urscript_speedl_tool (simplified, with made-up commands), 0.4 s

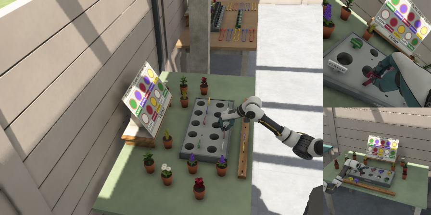R 246 1089 1180, -17 99 4, -94 -17 31, 0, tips 15 39 124, 24 53 125, 7 54 124, -11 42 56, -22 41 51. Base. Camera 1161, -6 61 79, 100 9 0

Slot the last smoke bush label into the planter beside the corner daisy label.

speedl(in_tool([0.000, -0.002, 0.023, 0.00, 0.00, 0.00]), a=5)
rq_move(255)
set_thumb([0.000, 0.000, 0.000])
set_index([0.000, 0.000, 0.000])
set_middle([0.000, 0.000, 0.000])
set_ring([0.000, 0.000, 0.000])
set_little([0.000, 0.000, 0.000])
set_base([0.000, 0.000, 0.000])
